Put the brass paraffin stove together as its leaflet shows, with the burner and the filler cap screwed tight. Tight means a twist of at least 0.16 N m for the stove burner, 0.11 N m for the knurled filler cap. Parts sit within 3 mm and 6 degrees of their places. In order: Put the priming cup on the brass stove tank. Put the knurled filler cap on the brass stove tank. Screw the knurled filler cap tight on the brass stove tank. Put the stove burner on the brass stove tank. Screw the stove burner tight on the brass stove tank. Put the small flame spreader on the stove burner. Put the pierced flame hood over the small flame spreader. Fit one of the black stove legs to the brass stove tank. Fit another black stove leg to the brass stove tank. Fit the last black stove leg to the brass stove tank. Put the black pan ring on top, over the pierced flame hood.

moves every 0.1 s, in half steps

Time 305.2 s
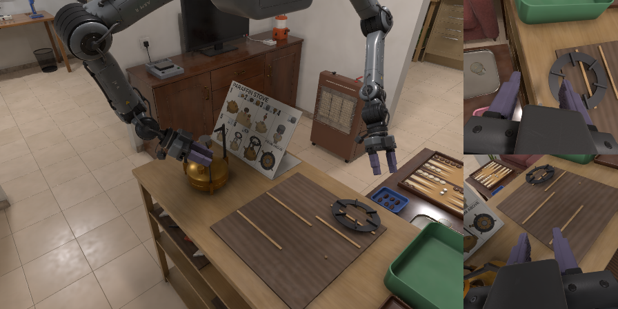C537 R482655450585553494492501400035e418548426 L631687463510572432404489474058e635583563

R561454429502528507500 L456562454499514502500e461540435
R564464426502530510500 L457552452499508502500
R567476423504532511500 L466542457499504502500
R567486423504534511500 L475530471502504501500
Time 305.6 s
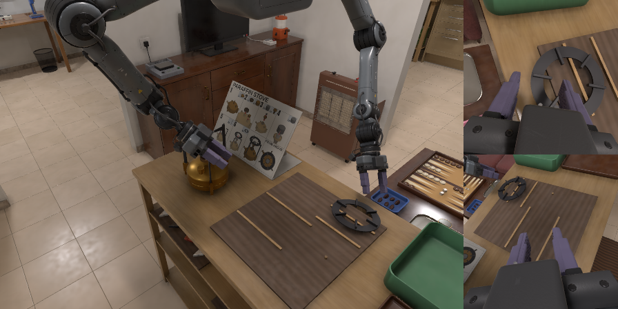C537 R496647433577559476469501405035e419541421 L622699452504571430402487482058e626591549

R568490421504534511500 L486518483
R570492423505532510500
R567492423506532511500
R567492423506534511500
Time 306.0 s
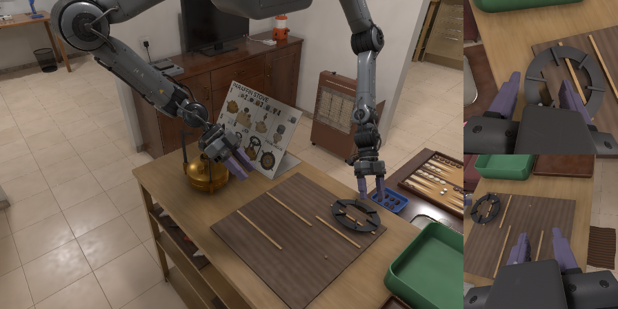C537 R511645416563566460446501416035e422544419 L620701450503572430402487483058e623593546

R567490423508534509500 L500500500
R565492424508532509500e534532479
R563492425508532509500
R559492432509530508500 L500500500
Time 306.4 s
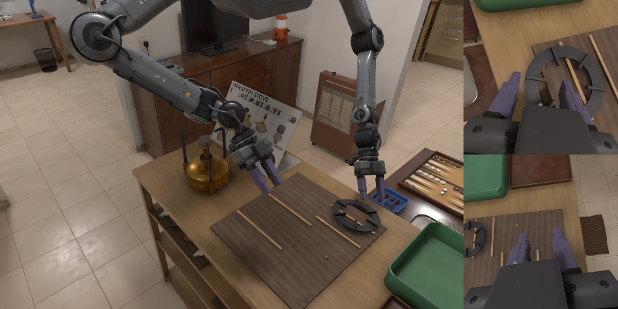C537 R526643398547573450426501433035e429551415 L620701450503572430402487483058e623593546

R547492446508524507500
R534494461505518504500
R520498477503510503500
R508500491502504501500
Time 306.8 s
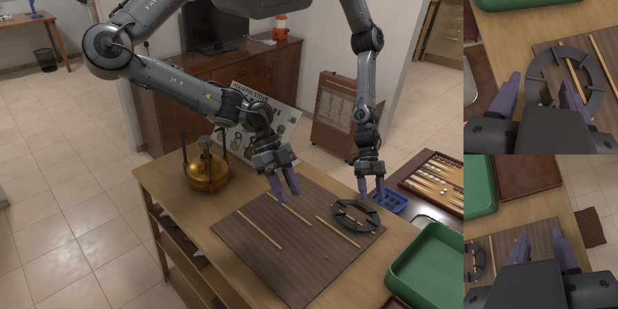C537 R534642389537576447417501444035e435557413 L620701450503572430402487483058e623593546

hold
hold
hold
hold
L501514490
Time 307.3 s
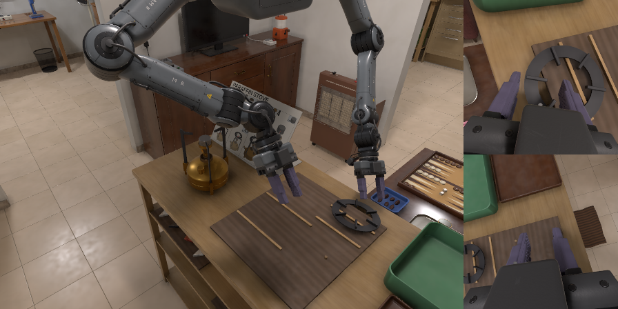C537 R534642389536576447417501444035e435557413 L620702450503572430402487483058e623593546

L500530482498500499500
L501536474
L504538477501500498500
L504530480
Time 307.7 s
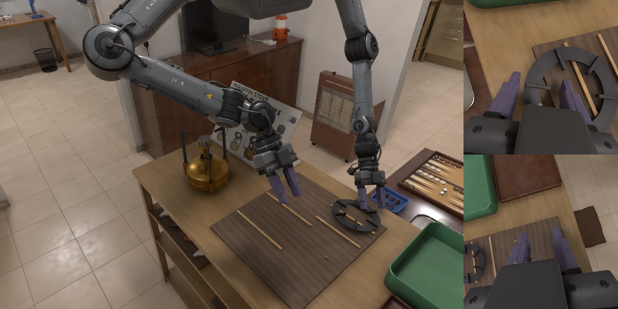C537 R534642389536576447417501444035e435557413 L621710444503571430402488483058e615596536

L502522483
L502512491
hold
hold
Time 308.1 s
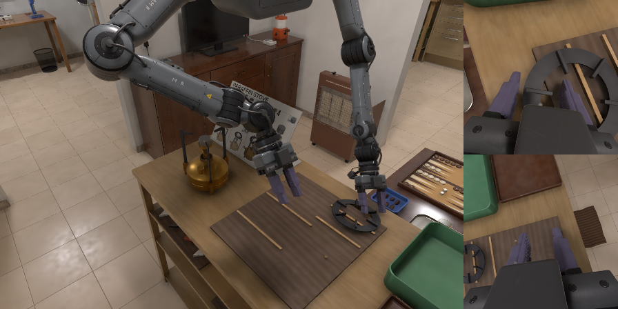C537 R534642389536576447417501444035e435557413 L621712443504572430402488483058e610597529

hold
hold
L500500500500500500460
L500500500500500500460
L500500500500500500460
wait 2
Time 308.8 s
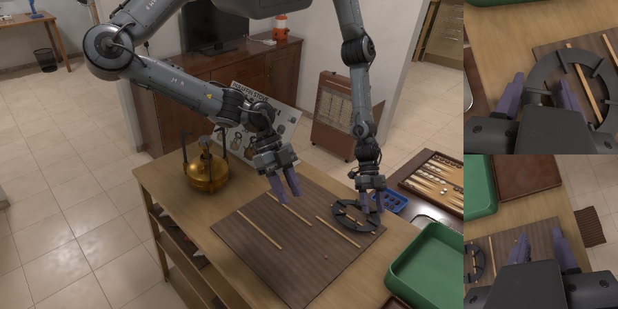C537 R534642389536576447417501444035e435557413 L621712443504572430402488483042e610597530

L500500500500500500460
L500500500500500500490
L500500500500500500490
L500488500500500500490
L500466500
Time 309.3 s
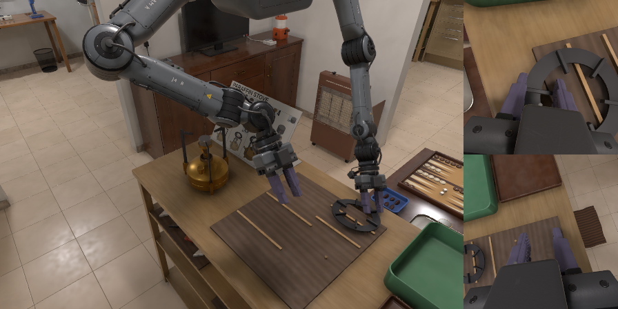C537 R534642389536576447417501444035e435557413 L621711443504572431402489483040e611597531

L492440501499502502500
L476418506499506502500e575472570
L451416513499510502500e563472562
L428432519499514502500e539480550
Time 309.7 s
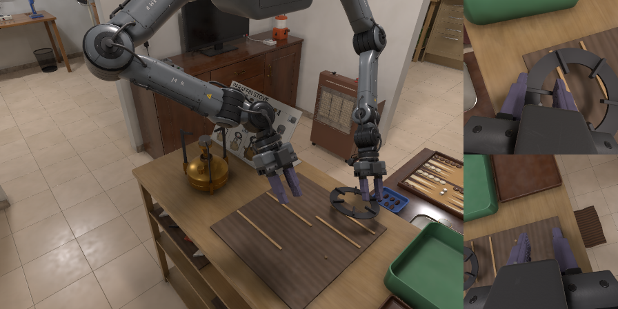C537 R534642389537576447417501444035e435557413 L616696445502572431401490487040e625591545

L409446522499518502500
L405448524499520502500
L410448525500520500500
L411450523500518500500
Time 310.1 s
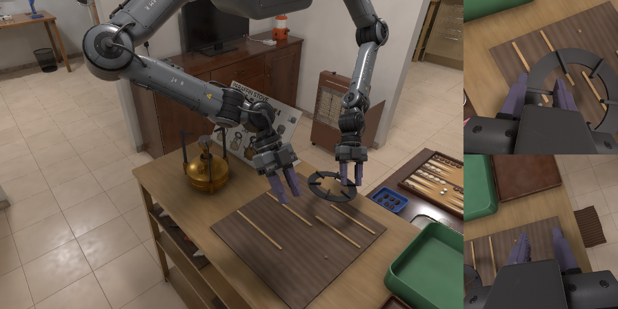C537 R534642389537576447417501444035e435557413 L596684451493573432400491501040e629589553

L408450524500518500500e507494514
L408450527500518500500e508496509
L411450526500518500500e503498508
L411450526500518500500
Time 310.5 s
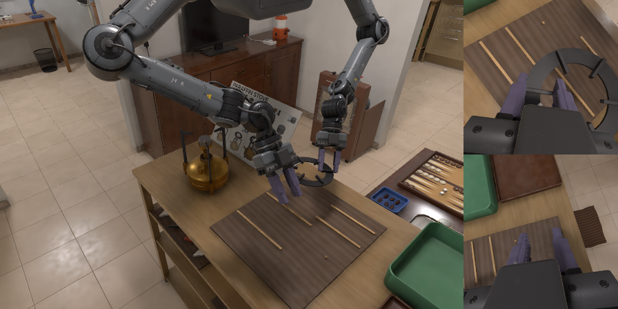C537 R534642389536576447417501444035e435557413 L578675456486573434401493513040e631588556

L408450524500518500500
L406452527502520501500
L407454528500520500500
L407458528500520500500e485512490
